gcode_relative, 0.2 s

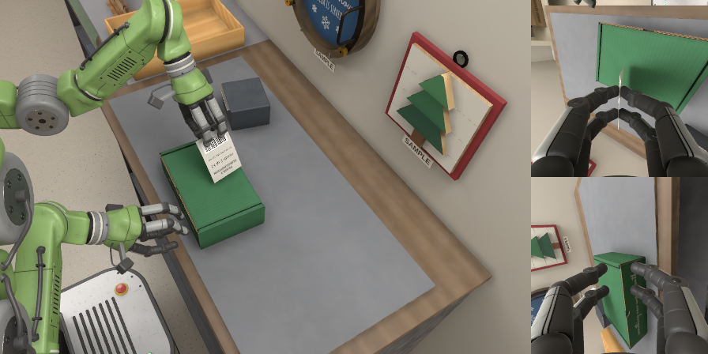R 317 -149 117, 81 -12 -57, -56 12 -82, 32, tips 19 -24 146, 18 24 147, -18 24 146, -18 -24 146. L 469 -23 201, 12 -46 -88, -10 88 -47, 0, tips 18 6 146, 18 -6 147, -18 -7 146, -18 5 146. Base. Camera 225 -621 904, 33 51 -80, 86 -51 3

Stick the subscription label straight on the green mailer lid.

T1 G91 G1 X0.0 Y0.0 Z0.0 A0.0 B0.0 C0.0 S31.7
T2 G91 G1 X-12.7 Y-21.5 Z-2.8 A-1.1 B1.2 C-6.9 S0.0
